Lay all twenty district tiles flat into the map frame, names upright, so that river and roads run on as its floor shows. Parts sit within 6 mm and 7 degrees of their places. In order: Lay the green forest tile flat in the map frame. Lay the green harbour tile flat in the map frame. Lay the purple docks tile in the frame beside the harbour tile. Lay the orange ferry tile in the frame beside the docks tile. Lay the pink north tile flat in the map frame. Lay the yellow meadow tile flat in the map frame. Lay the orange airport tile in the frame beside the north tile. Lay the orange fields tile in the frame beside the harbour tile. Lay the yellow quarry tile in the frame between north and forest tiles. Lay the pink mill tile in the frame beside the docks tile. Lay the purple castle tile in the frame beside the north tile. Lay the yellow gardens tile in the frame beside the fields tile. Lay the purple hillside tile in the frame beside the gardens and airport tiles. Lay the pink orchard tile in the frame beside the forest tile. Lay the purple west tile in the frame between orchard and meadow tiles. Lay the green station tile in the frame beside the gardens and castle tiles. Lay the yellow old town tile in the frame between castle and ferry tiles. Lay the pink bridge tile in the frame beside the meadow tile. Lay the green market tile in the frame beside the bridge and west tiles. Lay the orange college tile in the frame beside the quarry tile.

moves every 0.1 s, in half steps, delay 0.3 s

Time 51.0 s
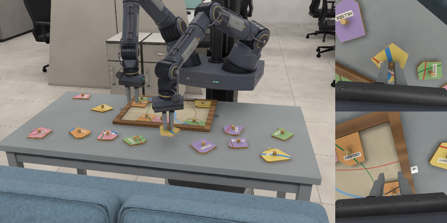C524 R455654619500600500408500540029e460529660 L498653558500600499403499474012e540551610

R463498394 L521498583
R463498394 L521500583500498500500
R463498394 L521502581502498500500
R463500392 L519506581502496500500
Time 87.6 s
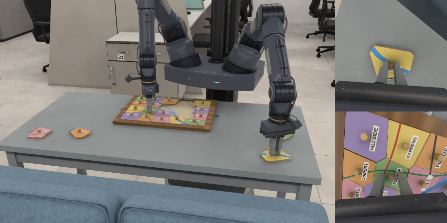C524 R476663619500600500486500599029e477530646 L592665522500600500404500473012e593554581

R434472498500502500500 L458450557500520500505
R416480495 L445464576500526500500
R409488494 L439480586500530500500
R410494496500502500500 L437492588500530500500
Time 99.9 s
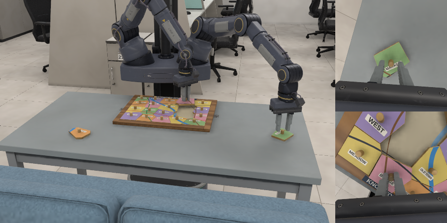C524 R518661641500600500416500445012e477536646 L610663562500600500401500486029e582570627

L498500502
hold
R498502502500500500517 L498498502500500498480
hold
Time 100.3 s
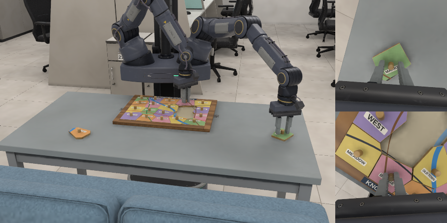C524 R518663642500600500416500445012e479537646 L610665562500600500401500486029e582572627

L498496502500500500500
hold
R498500502
hold
R496488500 L496488502
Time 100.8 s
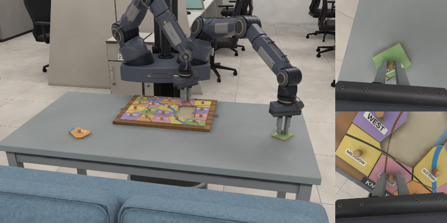C524 R518663642500600500416500445029e479537646 L610665562500600500401500486012e582572627

R492468499498502500500 L496470502500504500497
R475458488498504500500 L487452511500508500505
R450460473500506500500 L467446524500512500500
R423472455500508500500 L446450537500516500500
R406484446500510500500 L427462549500520500500
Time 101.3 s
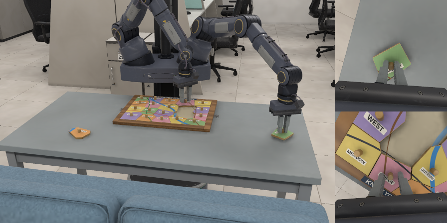C524 R517659641500600500416500446029e475533647 L610661562500600500401500488012e582567628

R400492440500512500500 L417476557500522500500
R398496438500512500500 L414488560500524500500
R398498438500512500500e413504482 L414496560502524500500
R400500442500512500500e415508485 L414498560502524500500
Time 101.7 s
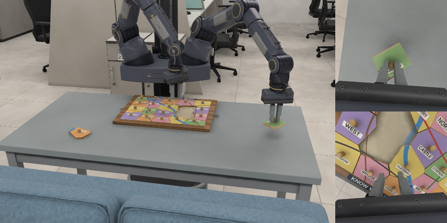C524 R502655632500600500413500451029e459530644 L598653570500600500400500500012e577549633

R400500440500512500500 L414498560500524500500
R398498438500512500500 L412498562500524500500
R398498438498512500500 L412498560500522500500
R398498438498510500500 L414498560500522502500
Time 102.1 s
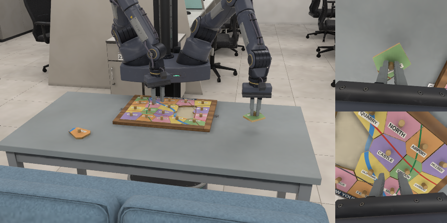C524 R481654619500600500409500459029e442531641 L581652581500600500401500517012e571538638

R400500440500510500500 L416498559500524502500
R398498438500512500500 L414498562500524500500
R400500438500512500500 L412498560500524500500
R400498440498512500500 L416498559502524500500
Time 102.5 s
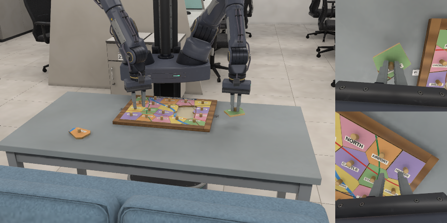C524 R460654606500600500406500466029e427533641 L564652594500600500405500533012e565531642

R402500440498512502500 L415498557502524500500
R400498440500512502500 L415498557500522500500
R400498438500512500500 L414500560500522500500
R400498440500512500500 L416502561500524500500
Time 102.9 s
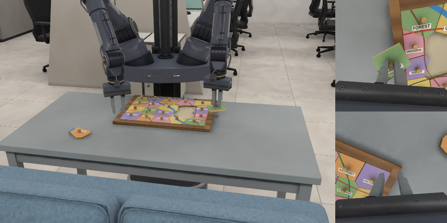C524 R439654594501600500403501475029e416538641 L546652606500600500413500549012e556526645

R406502442498510500500 L419508557500524502500
R417510449498510500500 L431516550500520502500
R435516460498508500500 L448524537500516500500
R456518473500506502500e485542485 L467526524502512500500
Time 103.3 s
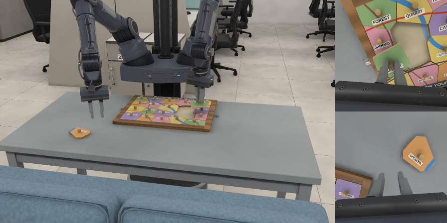C524 R418654581500600500401500483029e408546640 L528653618501600500422501562012e544523647

R477516485 L485520513
L496510504500502502500
hold
hold
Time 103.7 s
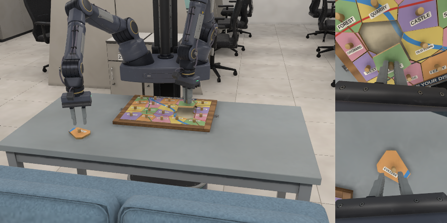C524 R405658573500600500401500488029e404554637 L518658624500600500429500570012e536526644

hold
hold
hold
R504498502 L504500502
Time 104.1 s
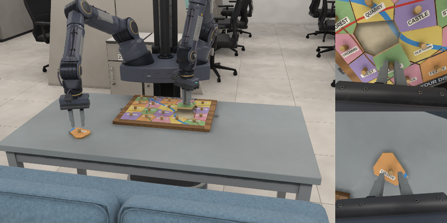C524 R405659573500600500401500488029e404554637 L518658624500600500429500571012e536526644

hold
hold
L502498502
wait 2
R502506502 L502504500
R502516502 L502510500
R500524502 L502516500
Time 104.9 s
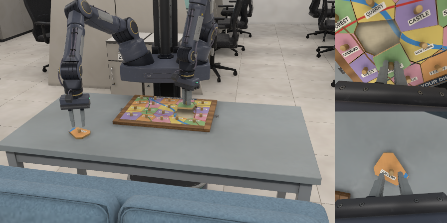C524 R406659573500600500401500488029e404554637 L519658624500600500429500571012e536526644

R500524502 L500518502
R500516502 L502516504
R502512502 L502512504
hold
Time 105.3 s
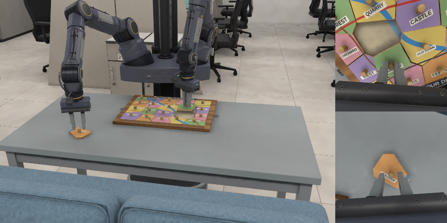C524 R406664573500600500401500488029e404557636 L519662624500600500429500570012e535528642

hold
hold
R500498502500500500480 L500500502500500500517
hold
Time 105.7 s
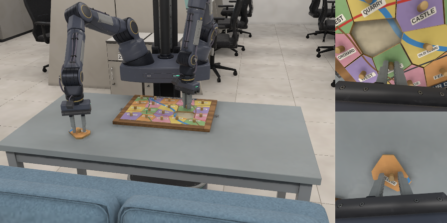C524 R406665573500600500401500488029e404558635 L519663624500600500429500571012e534529641

hold
hold
L502500502
hold
R502486502498500500497 L502492502
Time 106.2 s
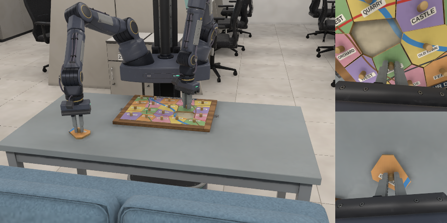C524 R406665573500600500401500488012e404558635 L519663625500600500429500571028e534529641

R504466504498498500497 L500482502
R521448509500498500497 L506470502
R545444517500496500497 L516464503
R574452523500494500505 L530460502
